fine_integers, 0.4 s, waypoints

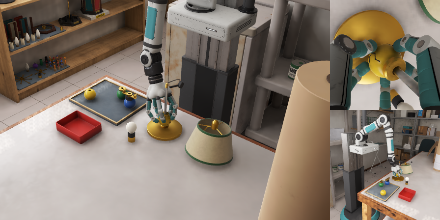R 510 149 61, 18 45 -88, 98 -10 15, 50, tips 0 -33 147, 32 -10 147, 20 27 147, -19 27 147, -31 -10 147. Base. Camera 1581 910 1005, -67 -48 -57, -60 80 4
51009,14864,6119,-20855,-19459,-6651,5035,0,-3285,14746,3197,-1027,14722,1973,2711,14738,-1913,2707,14713,-3140,-1006,14703,0,0,0

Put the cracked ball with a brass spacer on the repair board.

51075,14910,8710,-20855,-19460,-6647,3212,0,-1033,13512,250,-94,13055,67,70,12986,-75,57,12986,-188,-88,12989,5,1,0
